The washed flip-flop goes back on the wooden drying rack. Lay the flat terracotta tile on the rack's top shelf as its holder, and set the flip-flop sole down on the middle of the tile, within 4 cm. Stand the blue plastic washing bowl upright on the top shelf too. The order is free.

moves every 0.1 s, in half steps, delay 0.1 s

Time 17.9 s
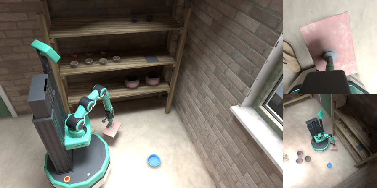C542 R444908571503600497588496453000e431766551

R469446511500464500500
R468446513500464500500
R466446512500464500500
R467446510500464500500
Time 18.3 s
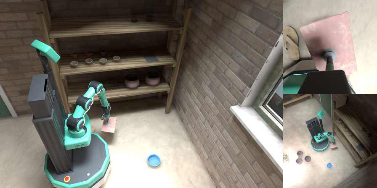C542 R437898573504600499598496479000e424755550

R468446508500462500500
R467448507500462500500
R467446507500464500500
R468446505500464500500
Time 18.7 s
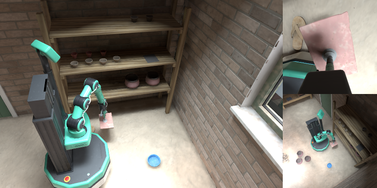C542 R429886575504600500600496508000e417746547

R468446505500464500500
R467446507501462498500
R468446505501462498500
R469446504500464500500
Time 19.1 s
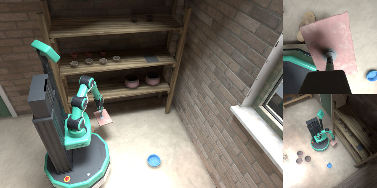C542 R422875576505600501593495535000e411737542

R469446504500464500500
R467446503500462500500
R467446503501462498500
R467446503501464498500
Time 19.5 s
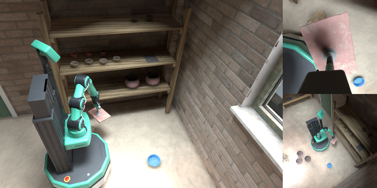C542 R415864577504600503580495560000e405729535

R469448499500466500500
R471452500500468500500
R476458501501472498500
R479464499501476498500
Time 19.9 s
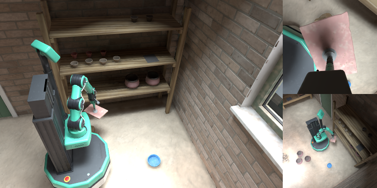C542 R408854577505600504562494578000e400723528

R486470500500482500500
R490478501502486501500
R496486499
R498494499500498500500
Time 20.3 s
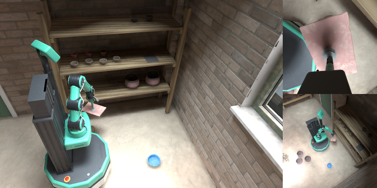C542 R405849577504600505552494585000e398720523

hold
hold
R502496501503500499500
hold
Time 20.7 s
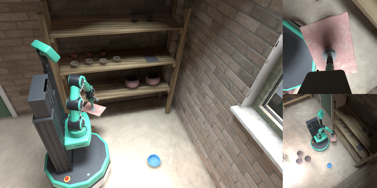C542 R405849577504600504551494586000e398720523

R500494500
R500490500
R500484500e499484497
R503478499e500476500
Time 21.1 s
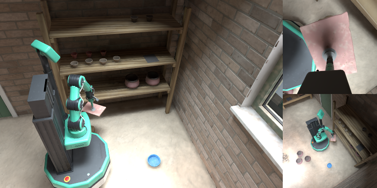C542 R405848577504600505551494586000e398719522

R502472501e500470500
R500466500e499466497
R500458500e501460496
R503452499e500456493
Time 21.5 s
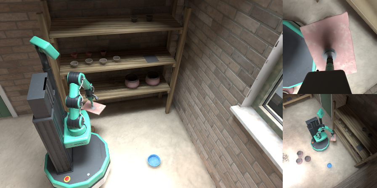C542 R405842577504600505551494586000e398714523

R503446499e499454490
R502444501e499452490
R500448500e499454494
R500452500e499456497
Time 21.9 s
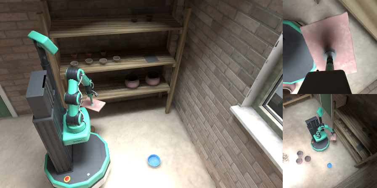C542 R405831577504600505551494586000e398704521

R500454500e499456497
R502456501e499456497
R502456501e499458497
R502458501e499458497
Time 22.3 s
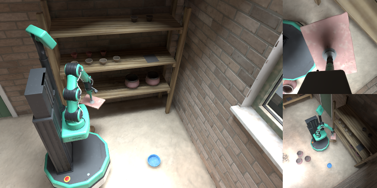C542 R405822577504600505551494586000e398695521

R500456500e501458496
R501456498e499458497
R501452498e499454494
R502456501e499456497
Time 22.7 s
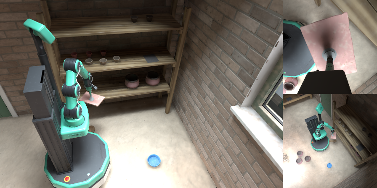C542 R405813577504600505551494586000e398686521

R502458501e499458497
R502458501e499458497
R501454498e499456494
R500452500e499456494
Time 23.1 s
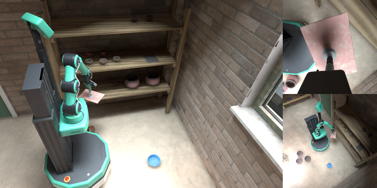C542 R405804577504600505551494586000e398677521

R502454501e499456497
R502456501e500458500
R502454501e499456497
R500454500e501456496
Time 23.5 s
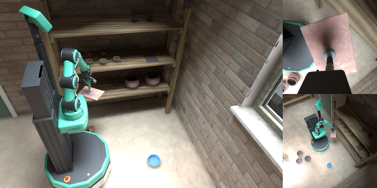C542 R405795577504600505551494586000e398668521

R500456500e499456497
R503454499e501456496
R503456499e501458496
R502456501e501458496
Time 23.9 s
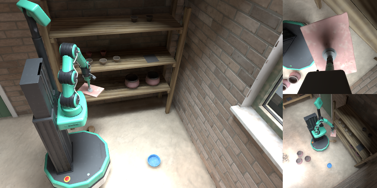C542 R405786577504600505551494586000e398659521

R500456500e499458497
R500456500e499458497
R503456499e499458497
R503454499e501456496
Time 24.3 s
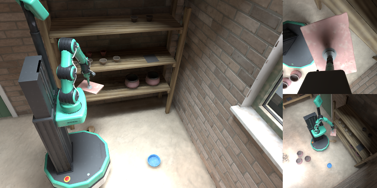C542 R404777577505600505551494586000e398650521

R502456501e499456497
R502454501e499456497
R502452501e499456494
R503454499e499458494
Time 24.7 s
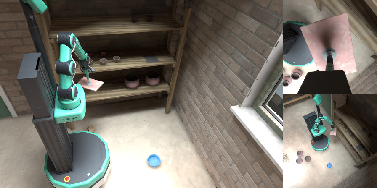C542 R405768577505600505551494586000e398641522

R501458498e499460497
R500458500e499458497
R502458501e499458497
R502458501e499458497
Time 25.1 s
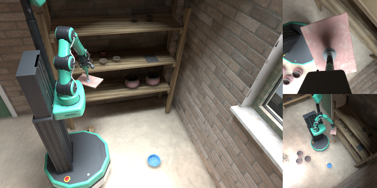C542 R404759577504600505551494586000e398632521

R503458499e499458497
R503462499e500460500
R503468499e499462504
R500474500e499470502
